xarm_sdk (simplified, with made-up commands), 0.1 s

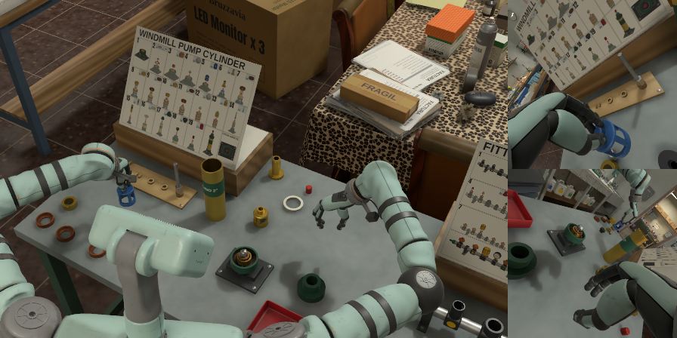R 547 -329 111, 0 0 -100, 17 99 0, 31, tips 13 18 105, 20 61 106, 5 61 106. L 622 215 130, 1 0 -100, -100 -3 -1, 7, tips 13 -29 104, 20 -47 105, 5 -50 105. Base. Camera -414 -245 1214, 72 8 -69, 10 -100 -1
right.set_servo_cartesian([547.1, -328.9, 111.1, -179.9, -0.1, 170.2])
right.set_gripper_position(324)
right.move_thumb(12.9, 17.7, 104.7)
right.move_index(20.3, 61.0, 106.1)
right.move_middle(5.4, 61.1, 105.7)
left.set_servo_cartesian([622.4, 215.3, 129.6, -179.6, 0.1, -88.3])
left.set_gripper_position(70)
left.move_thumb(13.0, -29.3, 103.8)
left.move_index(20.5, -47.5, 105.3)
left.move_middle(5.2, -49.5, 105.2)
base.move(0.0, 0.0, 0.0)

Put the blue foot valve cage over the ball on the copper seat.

right.set_servo_cartesian([547.4, -328.9, 111.5, -179.9, -0.1, 170.2])
right.set_gripper_position(329)
right.move_thumb(12.6, 17.6, 104.7)
left.set_servo_cartesian([597.9, 160.3, 140.0, -180.0, -0.1, -88.4])
left.set_gripper_position(0)
left.move_thumb(13.9, -41.2, 99.6)
left.move_index(19.0, -41.4, 103.2)
left.move_middle(5.4, -43.4, 102.8)
base.move(0.0, 0.1, 0.0)
